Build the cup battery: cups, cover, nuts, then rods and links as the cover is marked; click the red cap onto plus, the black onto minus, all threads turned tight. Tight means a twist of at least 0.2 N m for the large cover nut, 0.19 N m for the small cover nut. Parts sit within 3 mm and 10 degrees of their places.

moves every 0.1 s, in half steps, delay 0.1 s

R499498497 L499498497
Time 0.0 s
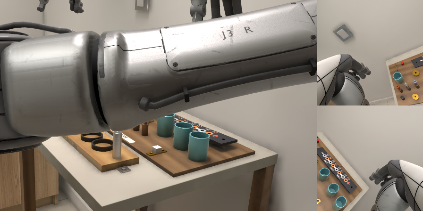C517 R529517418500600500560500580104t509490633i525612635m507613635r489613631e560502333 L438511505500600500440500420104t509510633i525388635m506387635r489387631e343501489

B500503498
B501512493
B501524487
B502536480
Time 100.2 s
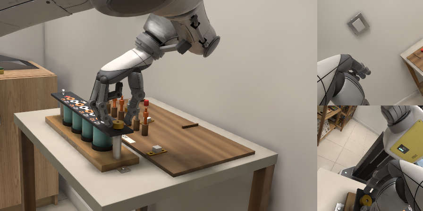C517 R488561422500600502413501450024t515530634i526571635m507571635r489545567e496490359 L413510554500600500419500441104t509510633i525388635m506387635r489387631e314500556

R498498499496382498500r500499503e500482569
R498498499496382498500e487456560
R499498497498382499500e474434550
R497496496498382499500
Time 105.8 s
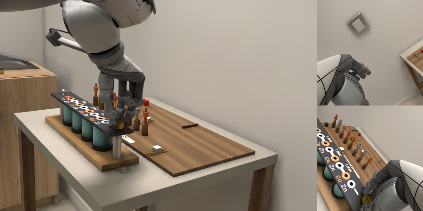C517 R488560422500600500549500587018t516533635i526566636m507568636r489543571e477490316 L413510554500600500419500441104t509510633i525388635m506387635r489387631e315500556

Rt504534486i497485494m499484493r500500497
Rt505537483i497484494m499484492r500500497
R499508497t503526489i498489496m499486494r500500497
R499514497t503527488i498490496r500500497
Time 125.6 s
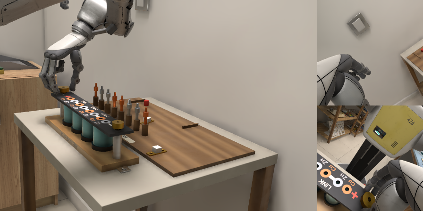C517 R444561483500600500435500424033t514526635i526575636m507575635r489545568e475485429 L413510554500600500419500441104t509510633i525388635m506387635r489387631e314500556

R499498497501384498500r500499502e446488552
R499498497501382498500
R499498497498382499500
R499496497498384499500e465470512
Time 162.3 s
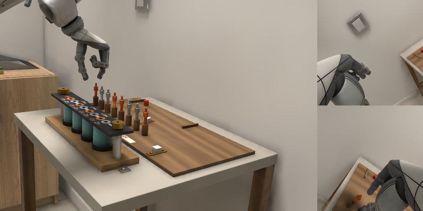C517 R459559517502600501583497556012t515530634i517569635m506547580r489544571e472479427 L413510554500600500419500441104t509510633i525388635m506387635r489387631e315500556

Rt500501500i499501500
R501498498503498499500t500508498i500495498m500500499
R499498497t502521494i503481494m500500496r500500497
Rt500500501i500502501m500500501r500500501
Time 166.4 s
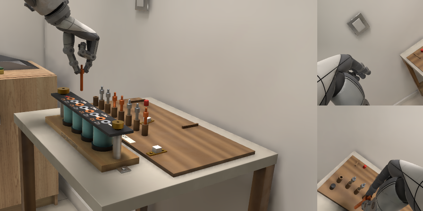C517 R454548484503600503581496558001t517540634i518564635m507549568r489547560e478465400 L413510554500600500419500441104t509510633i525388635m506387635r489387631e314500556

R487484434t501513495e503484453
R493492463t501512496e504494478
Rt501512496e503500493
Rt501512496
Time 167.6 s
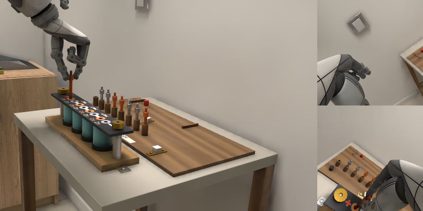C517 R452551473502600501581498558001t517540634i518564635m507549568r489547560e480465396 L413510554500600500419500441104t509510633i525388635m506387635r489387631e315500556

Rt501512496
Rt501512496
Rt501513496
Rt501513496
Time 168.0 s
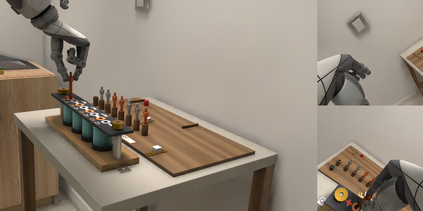C517 R451551473502600502581498558001t517539634i518564635m507549568r489547560e480465396 L413510554500600500419500441104t509510633i525388635m506387635r489387631e315500556

R499502497t501513496
R499516497t501513496
R499532497t501512496
R499542497t501512495
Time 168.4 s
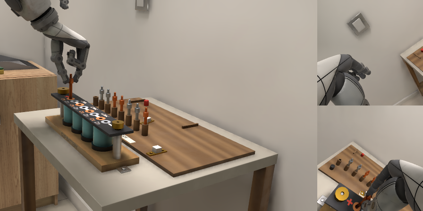C517 R451554473502600501581498558001t517540634i518564635m507549568r489547560e480467398 L413510554500600500419500441104t509510633i525388635m506387635r489387631e315500556

R500544496t501513495
R500536496t501513496e504514520
R499524497t501509497i501490497
R499512497t500503499i500497499
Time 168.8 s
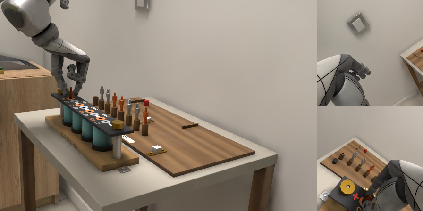C517 R452562473502600502581498558001t517539634i517564635m507549568r489547560e481469402 L413510554500600500419500441104t509510633i525388635m506387635r489387631e315500556

Rt500499500i500501500
hold
Rt500499500
Rt500498500i500500499
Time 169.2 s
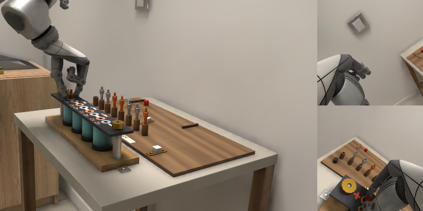C517 R451563473502600502581498558003t517539634i517567635m507549568r489547560e481470402 L413510554500600500419500441104t509510633i525388635m506387635r489387631e315500556

Rt499496500i500502500
R499498497t499496500i500503500
Rt499496500i500502500
R499496497t499497500i500499500
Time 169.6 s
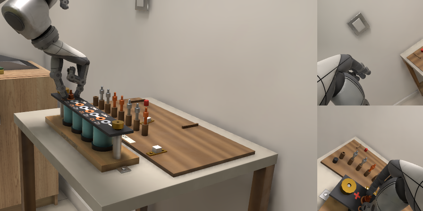C517 R451563473502600501581498558008t516535634i517569635m507549568r489547560e481470402 L413510554500600500419500441104t509510633i525388635m506387635r489387631e315500556

R499484497m500500501r500499501
R500468500i500499500m500499505r500498504
R506462512t500499501i499500500m500498508r500497507
R512466530i499501500m500499504r500498507
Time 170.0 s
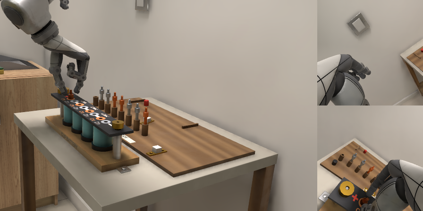C517 R452558474502600502581497558008t516533634i517568635m507547572r489545564e481468400 L413510554500600500419500441104t509510633i525388635m506387635r489387631e315500556

R523478558m500498505r500499506
R532488580t500498500i500502500m500499504
R538500592r500500502
R537506593m500500502r500500501
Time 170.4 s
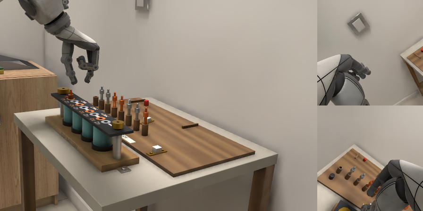C517 R458555489502600501582498558011t515531634i517570635m507546578r489544570e480471406 L413511554500600500419500441104t509510633i525388635m506387635r489387631e315500556

R535512593m500501502r500500501e491530560
R533516585504500497500
R526518566
R518520542m499501501
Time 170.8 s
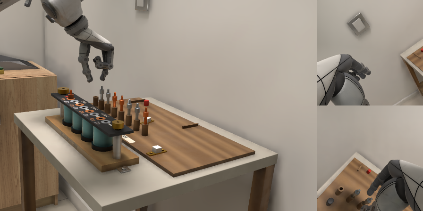C517 R464558506502600501582497558011t515531634i517571635m507547579r489544571e478477417 L413511554500600500419500441104t509510633i525388635m506387635r489387631e314500556

R509514518
R503504504
hold
hold
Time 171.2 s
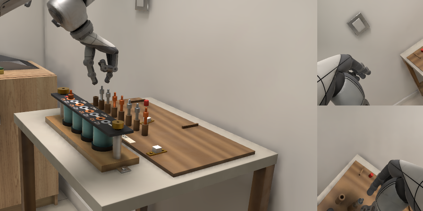C517 R466560509503600502581497558012t515531634i517571635m506547580r489544571e478478419 L413510554500600500419500441104t509510633i525388635m506387635r489387631e314500556

R500514504
R502530510
R503538508
R502534501
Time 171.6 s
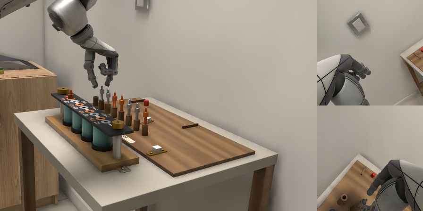C517 R466565511503600502582497558012t515531634i517571635m506547580r489544571e478481422 L413511554500600500419500441104t509510633i525388635m506387635r489387631e314500556

R499522497
hold
hold
Rt500502500i499499500
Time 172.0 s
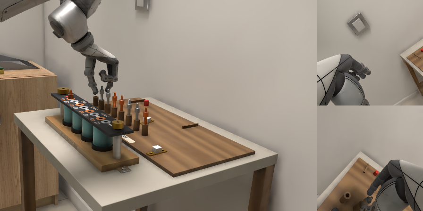C517 R466568511503600502581497558012t515531634i517571635m506547580r489544571e478483423 L413510554500600500419500441104t509510633i525388635m506387635r489387631e314500556

Rt501505500i500496500
hold
Rt501504500i500495500
Rt501504500i500495500
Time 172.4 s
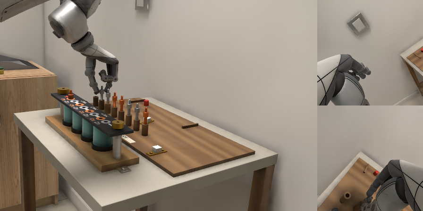C517 R466568511503600502581497558005t516536634i517567636m506547580r489544571e478483423 L413510554500600500419500441104t509510633i525388635m506387635r489387631e314500556

Ri500495500
Rt500499500i500498500
Rt500505498i501494498m500500499r500500499
Rt501511496i502490496m500500496r500500497
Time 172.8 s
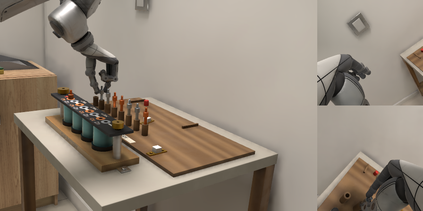C517 R466568511503600502581497558003t516536634i517563636m506547580r489544571e478483423 L413510554500600500419500441104t509510633i525388635m506387635r489387631e314500556

Rt501515495i502487495
Rt501514496m500500497r500500497
Rt501514496m500500497r500500497
Rt501514496m500500497r500500497
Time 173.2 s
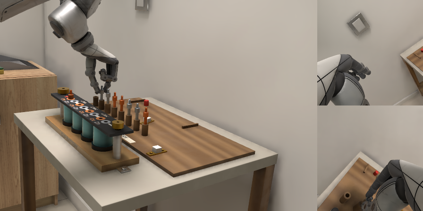C517 R466568511503600502581497558001t517538634i517563635m506548576r489544567e478483423 L413510554500600500419500441104t509510633i525388635m506387635r489387631e314500556

Rt501513496m500500497r500500497
Rt501513496m500500497r500501497
R500496496t501513496m500500497r500501497
R500486496t501513496m500500497r500501497
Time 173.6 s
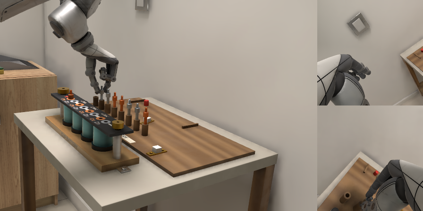C517 R466568511503600502581497558001t517538634i517563635m507548572r489545563e478483423 L413510554500600500419500441104t509510633i525388635m506387635r489387631e314500556

R499472497t501513496m500500497r500501498
R499456497t501513496m500500497
R498448495t501513496r500501499
R493450477t501513496
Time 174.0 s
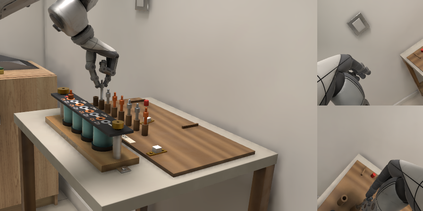C517 R466560511503600502581496558001t517538634i517563635m507548568r489546561e478479420 L413510554500600500419500441104t509510633i525388635m506387635r489387631e314500556

R488460452t501513496
R481464424t501513496
R477464405t501513496
R472466393t501513496
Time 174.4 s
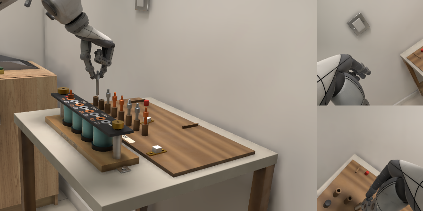C517 R463553498503600503581496558001t517538634i517563635m507548568r489546560e479472409 L413510554500600500419500441104t509510633i525388635m506387635r489387631e314500556

R471468390t501514496e506462423
R472470393t501514496e504466422
R473474398t501514495e502472426
R478480416t501513495e501480438
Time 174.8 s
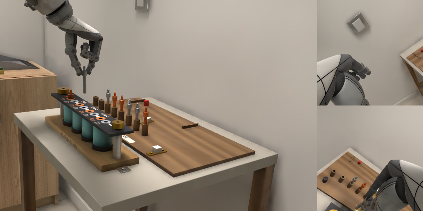C517 R457547477503600503581496558001t517538634i517563635m507548568r489546560e480465393 L413510554500600500419500441104t509510633i525388635m506387635r489387631e314500556

R485486439t501513495
R491492467t501513496
R497496488t501513496
R499498497t501513496
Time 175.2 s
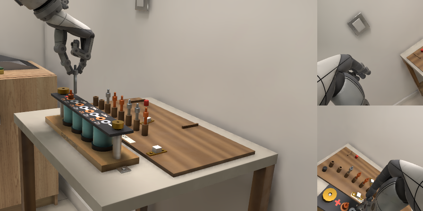C517 R455545469503600502581496558001t517538634i517563635m507548568r489546560e480463387 L413510554500600500419500441104t509510633i525388635m506387635r489387631e314500556

Rt501513496
R499500497t501513496
R500512496499500502500t501513496
R498524495500500504500t501513496
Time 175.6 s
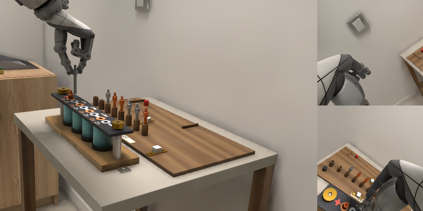C517 R455546469502600502581497558001t517538634i517563635m507548568r489546560e481463387 L413510554500600500419500441104t509510633i525388635m506387635r489387631e315500556

R499528497t501513496
R499522497499500502500t501514496
Rt501514496
R500502496t501513496
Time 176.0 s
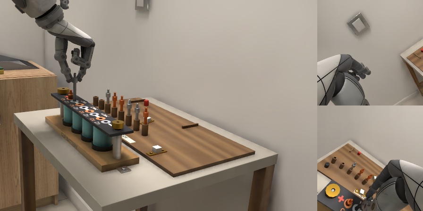C517 R455551469501600501581499558001t517538634i517563635m507548568r489546560e482466389 L413510554500600500419500441104t509510633i525388635m506387635r489387631e315500556

Rt501513495
Rt501513495
Rt501513495
Rt501513496
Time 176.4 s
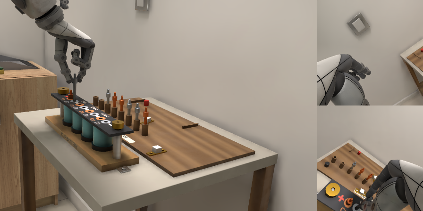C517 R455551468501600501581499558001t517538634i517563635m507548568r489546560e482466389 L413510554500600500419500441104t509510633i525388635m506387635r489387631e315500556

R499508497t501513496
R499524497t501513496
R499538497t501514496
R499544497t501514496
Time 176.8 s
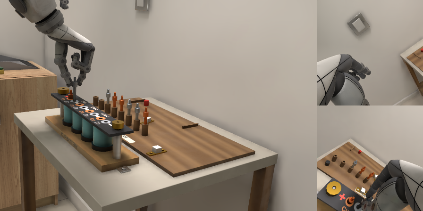C517 R455555469501600501582499558001t517538634i517563635m507548568r489546560e483468391 L413510554500600500419500441104t509510633i525388635m506387635r489387631e315500556

R499540497t501513496
R499530497t501513496e505514518
R499518497t500507498i501494498e501506512
R499510497t500501500i500501500
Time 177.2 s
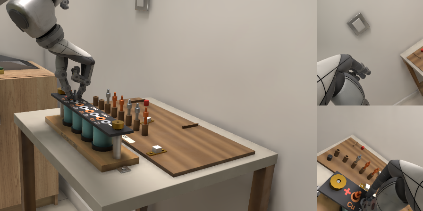C517 R455562469501600501582499558001t517538634i517563635m507548568r489546560e484471395 L413510554500600500419500441104t509510633i525388635m506387635r489387631e315500556

R499502497t500499500
hold
Rt500499500i500500499
R499498497t500499500i500501500
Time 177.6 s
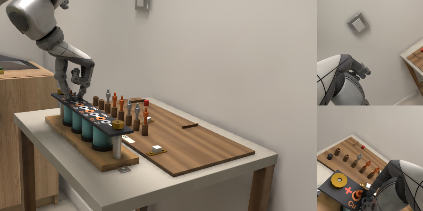C517 R455563469501600501582499558003t516537634i517565635m507548568r489546560e484471395 L413510554500600500419500441104t509510633i525388635m506387635r489387631e315500556

Rt499496500i499504500
Rt499495500
Rt500497500i500501500
Rm500501503r500499504
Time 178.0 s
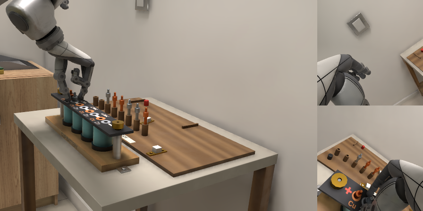C517 R455562469501600501582499558009t516533634i516568635m507548568r489546560e484471395 L413510554500600500419500441104t509510633i525388635m506387635r489387631e315500556

R499490497i500501500m500500505r500498506
R499476497m500497506r500498507
R504462502m500499506r500499506
R510456507m500501504r500499504
